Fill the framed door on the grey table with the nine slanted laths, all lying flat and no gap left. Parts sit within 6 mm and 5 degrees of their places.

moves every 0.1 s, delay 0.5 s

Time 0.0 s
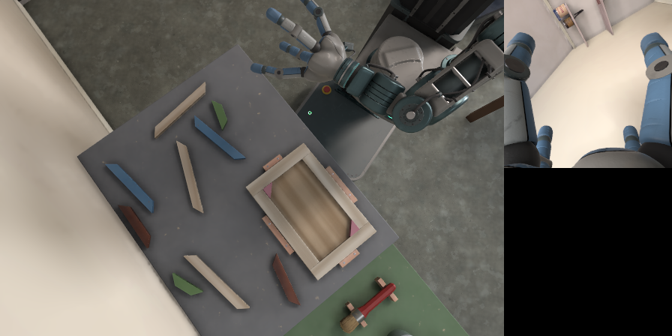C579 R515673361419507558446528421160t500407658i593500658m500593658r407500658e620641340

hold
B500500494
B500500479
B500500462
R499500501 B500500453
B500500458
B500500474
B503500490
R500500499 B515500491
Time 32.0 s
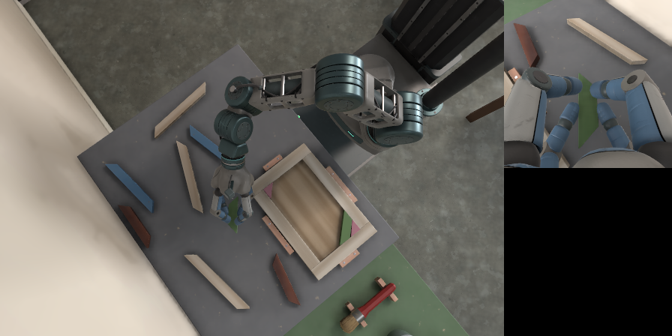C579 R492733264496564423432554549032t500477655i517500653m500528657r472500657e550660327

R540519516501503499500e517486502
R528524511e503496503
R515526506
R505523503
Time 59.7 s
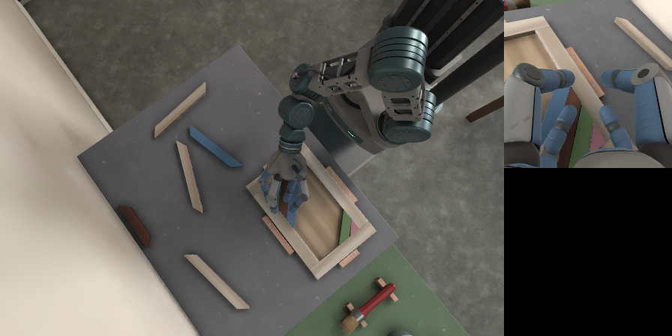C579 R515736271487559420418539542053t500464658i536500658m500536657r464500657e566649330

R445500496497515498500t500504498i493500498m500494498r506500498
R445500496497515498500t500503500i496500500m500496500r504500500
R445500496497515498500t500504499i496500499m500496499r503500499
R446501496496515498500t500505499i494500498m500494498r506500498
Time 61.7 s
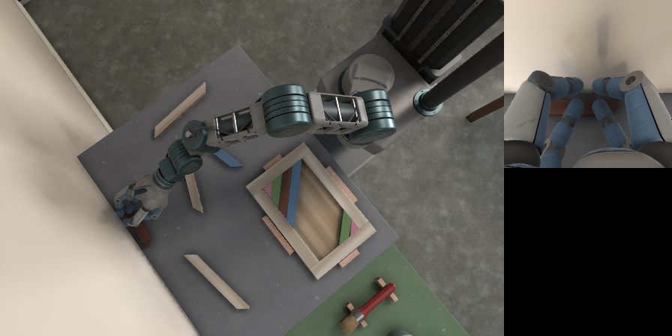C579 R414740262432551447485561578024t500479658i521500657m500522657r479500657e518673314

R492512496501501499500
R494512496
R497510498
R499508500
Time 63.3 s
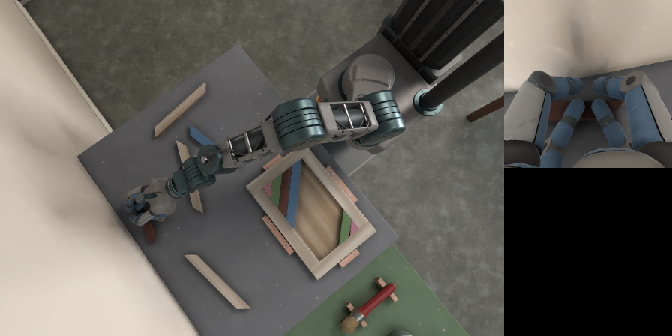C579 R418747265423554467508560580022t500479658i521500657m500520657r480500657e524673307

R516502500501513497500
R514502499501510498500m500505502r496500502
R510502500500508498500
R508502499500505499500
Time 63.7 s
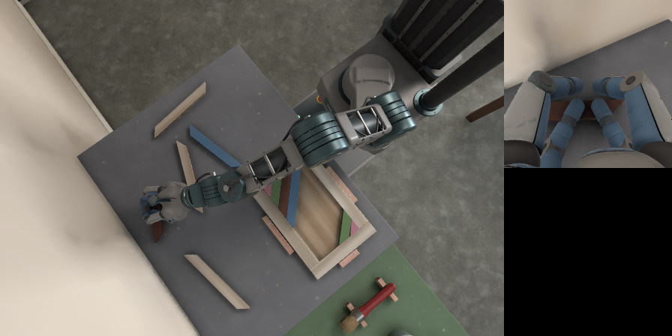C579 R427747268420559490532558575022t500479658i521500657m500520657r480500657e535671298

R504502500500503499500m500505501
Rr496500501
hold
hold
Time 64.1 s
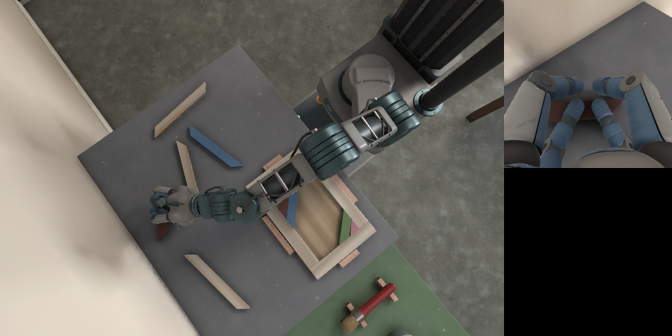C579 R433747268421561503546556569023t500479658i521500657m500521658r479500657e540671292

R501495499
R501486499500499499500t500494500i506500500m500510501r490500501
R500478499500495500500t500485500i515500500m500516500r484500500e509489509
R500476500500490500500m500511499r488500499
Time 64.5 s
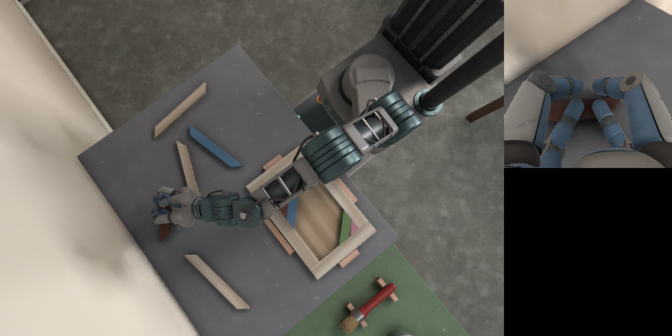C579 R435747269422562506549556567024t500479658i521500657m500522657r478500657e541672291

R500481499500485500500r493500499
R499488498500482500500r499500499
R499493498500481500500
R499494498500481500500
R499497498499481500500
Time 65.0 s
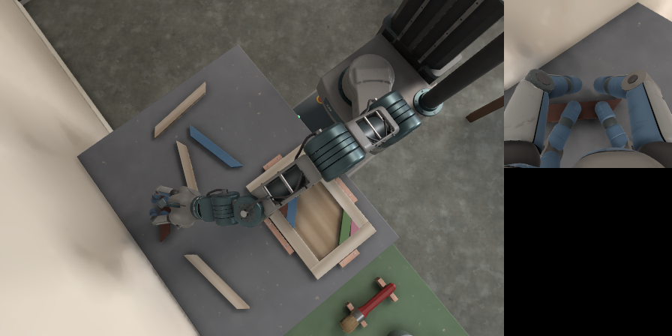C579 R435742268422562504548555568038t500473658i526500657m500530658r470500658e542669292

R499499498499481500500
R500500498499481500500
R499500498499481500500
R499500498499480500500
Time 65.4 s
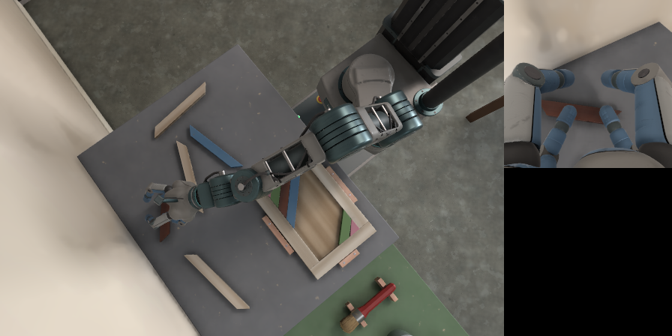C579 R435736267423562486530555578054t500464658i536500657m500536657r464500657e544663300

R499500499500480500500
R499500498500481500500
R499500497499481500500
R499501498499481500500
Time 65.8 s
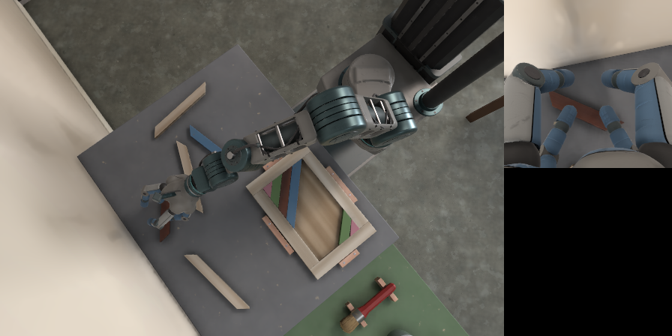C579 R435735265429562465507555583054t500464658i536500657m500536657r464500657e540660308

R499501499499481499500
R499501498499480499500
R499501498499480500500
R499502498499481500500
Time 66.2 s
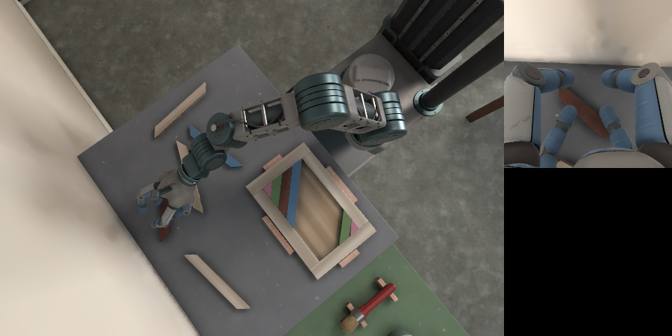C579 R435735264441561447484555582054t500464658i536500657m500536657r464500657e533661315

R499502498499481500500e469520514
R499503498499481500500
R499504498500481500500
R499505498500483500500
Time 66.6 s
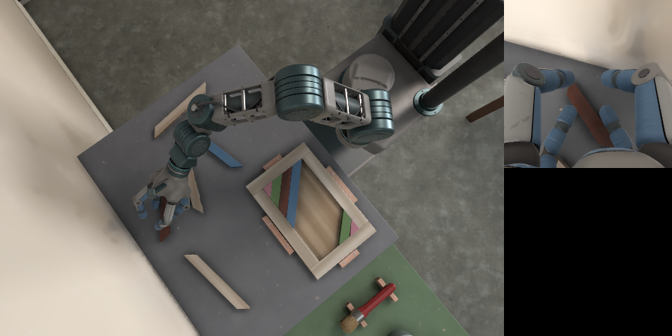C579 R435735262458561433463556574054t500464658i536500657m500536657r464500657e522665322

R499506498499485499500
R499507498499487499500
R499509499499490500500
R501509500499493500500
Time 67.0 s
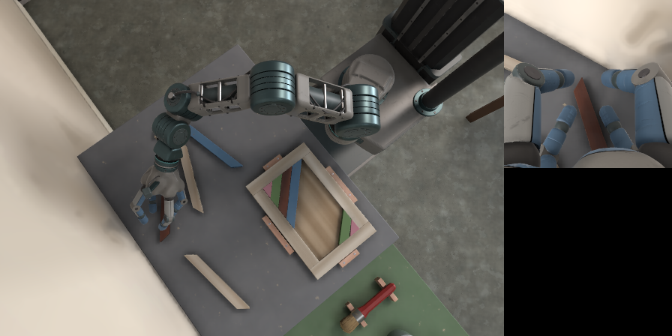C579 R436736261478560423444556560054t500464658i536500657m500536657r464500657e509672327

R501508500
R500506500500499500500
hold
hold
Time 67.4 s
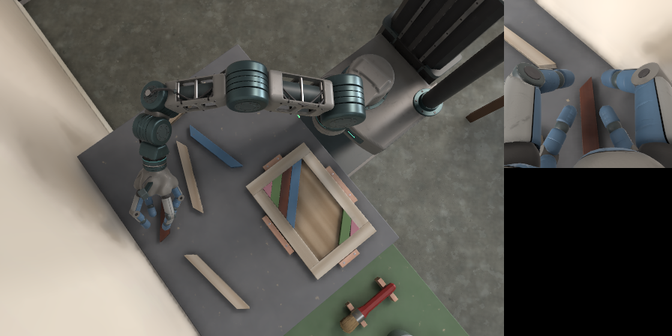C579 R436738260496561421432556546054t500464658i536500657m500536657r464500657e495682332

hold
R499504502
R499509502
R499513503
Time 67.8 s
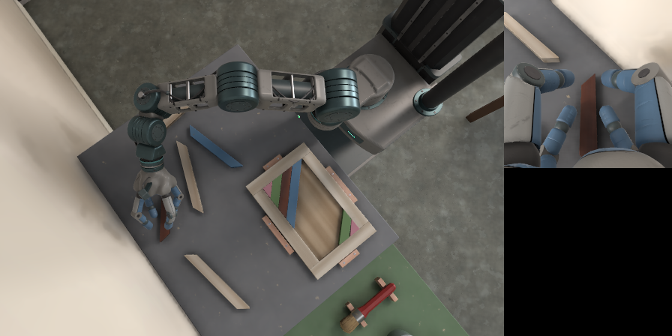C579 R436742260502560420429557541054t500464658i536500657m500536657r464500657e491686333

R499513502t500501500
R500512501t500504499i495500499m500495499r505500499
R500509500t500505500i495500500m500496500r504500500
R500505500t500505500m500490500r506500500
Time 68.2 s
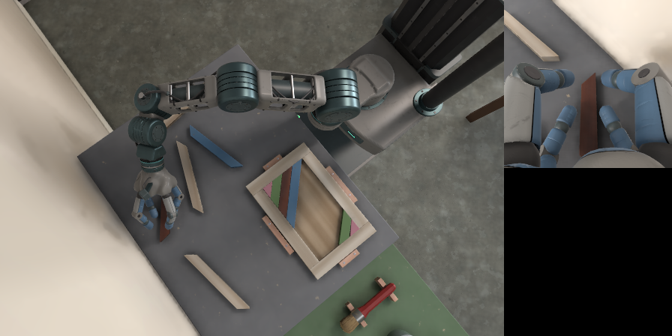C579 R436743260502560420429557541054t500464658i536500657m500536657r464500657e491686333

R500502500t500504501i496500501m500496501r503500501
R500501500t500505500i496500500m500496500r504500500
Ri495500500m500501500r499500500
Rt500502498i497500498m500495498r504500498
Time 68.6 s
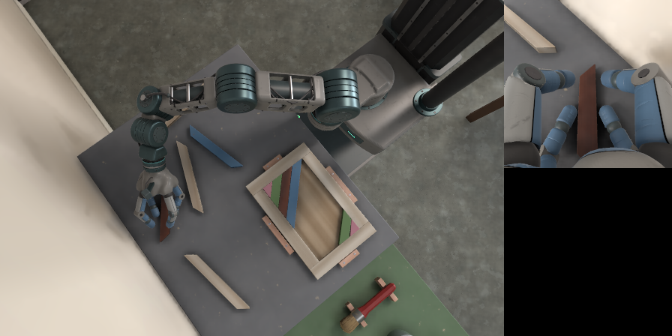C579 R436748261502560420429557541050t500466657i534500657m500535657r466500657e490689334

Rt500504498i493500497m500490497r508500497
Rt500506497i491500496m500486495r513500496
Rt500505498r512500496
hold
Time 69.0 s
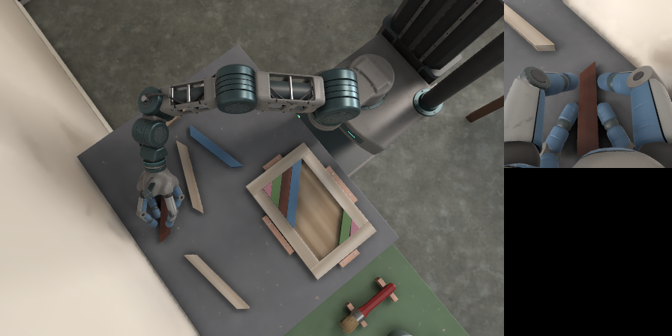C579 R436749261502560420429557541039t500472658i529500657m500530658r470500657e490689334

hold
R500492500e501501499
R502482500e503494499
R511474499
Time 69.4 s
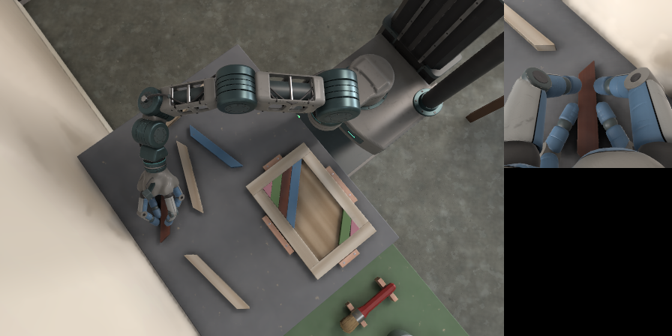C579 R436749261502560420429557541031t500477655i522500654m500527657r471500657e490689334

R521471499500501500500
R535474497500501500500
R547481497500501500500
R553488497500502500500
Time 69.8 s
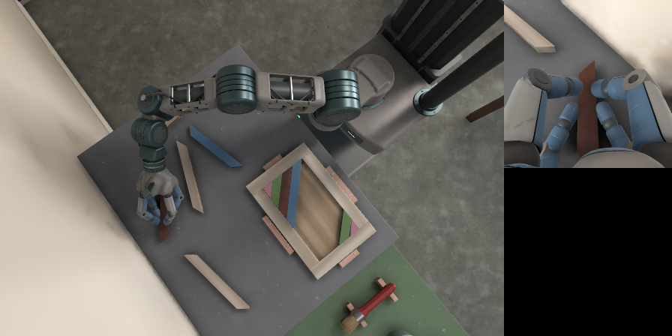C579 R436747261502560420429557541030t500478654i519500653m500527657r471500657e491690333

R554492497
R554495497501502499500
R554498497
R555499496501501499500e549481492
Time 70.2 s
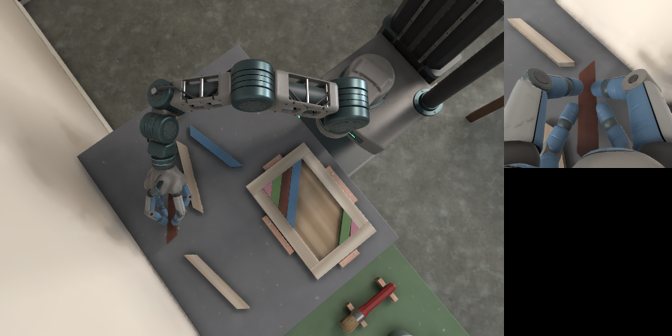C579 R446736260500560420429557542030t500478654i519500653m500527657r471500657e500678331

R554500496501502499500
R554500497
R554500497500502500500
R554500497
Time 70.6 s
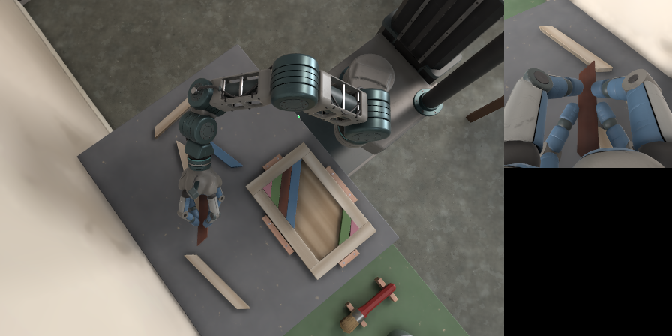C579 R469733259497560420431557545030t500478654i519500653m500527657r471500657e522665327

R554500497501501499500
R553500497501502499500
R553500496
R554501496500501500500
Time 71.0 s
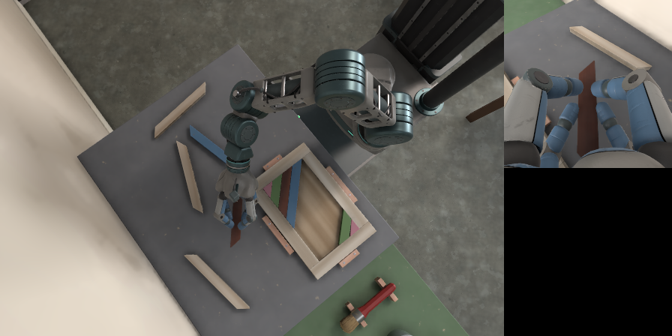C579 R492733258495560420432557547030t500478654i519500653m500527657r471500657e543656324

R554503497500502499500e544491501
R554506497501502499500e544495503
R553508496501502499500e542498507
R548512497e533501510
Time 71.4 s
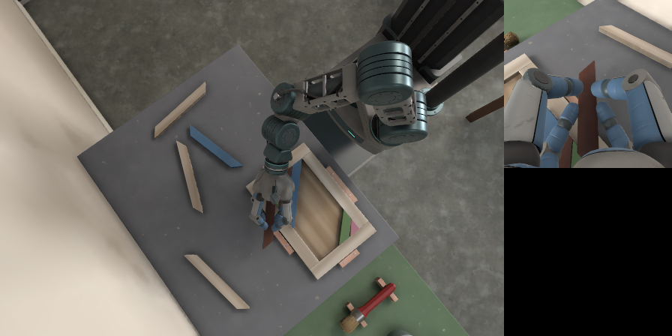C579 R515733257493560420434557549030t500478654i519500653m500527657r471500657e562649324

R540516498500501500500e521503509
R527521499500501500500e505507505
R514523499e493510502
R505520500
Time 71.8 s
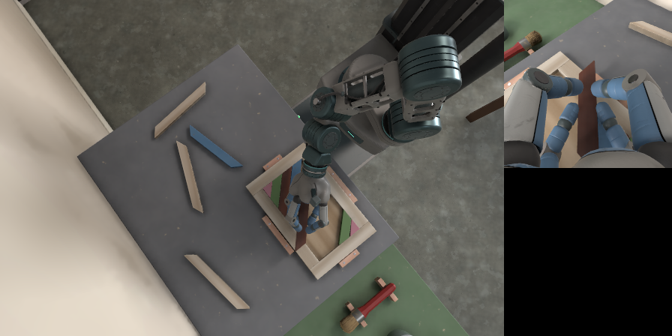C579 R538735256491560421436557551030t500478654i519500653m500527657r471500657e581645325

R501514500
Rt500497501i503500501m500493497r507500497
R500500500500500499500t500491502i510500503m500501499r500500499
R499496499501500492500t500487503i516500504m500508500r494500500
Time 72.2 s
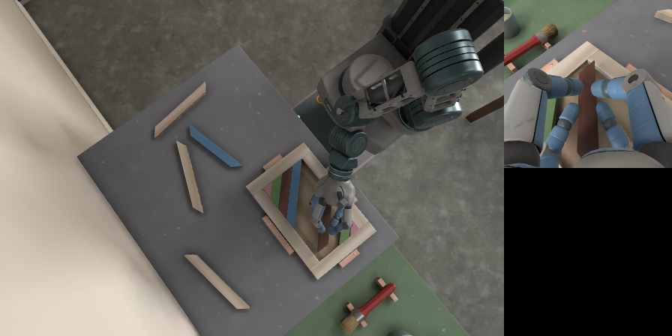C579 R553742255490560421437557552030t500478654i519500653m500527657r471500657e590646328

R497494498503500485500t500489502i515500503m500509500r493500500
R496494497503499482500i510500502m500508501r493500501
R500495498503498482500m500504501r497500501
R505497498502499488500m500501500
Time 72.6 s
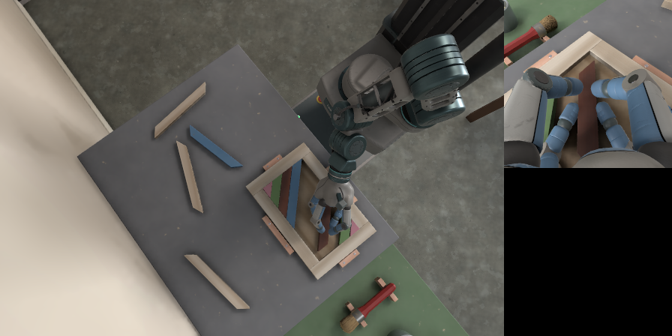C579 R554747255490560421437558552033t500475655i521500654m500528657r470500657e586649328

R510499498
R515499498m500499500
R514500498
R511500498
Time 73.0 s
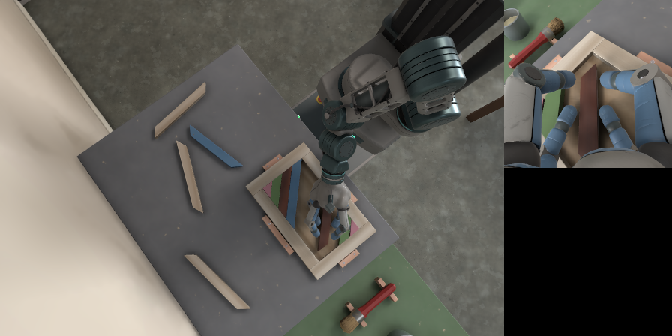C579 R553745254503564423449567554052t500465657i535500657m500536657r464500657e583648326

R509500499
R507500499
R504500499
R502500499
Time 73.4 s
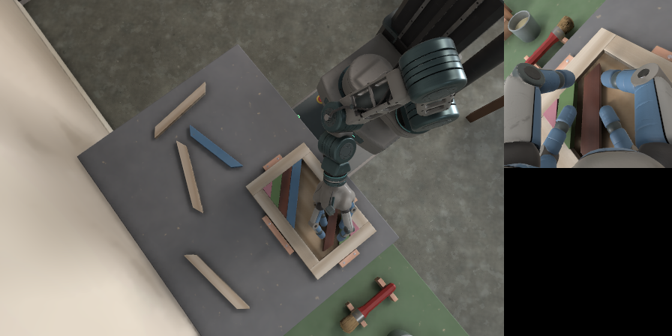C579 R558745254508564424454570555053t500465657i536500657m500536657r463500658e583648325

hold
hold
R499500500
R498498500
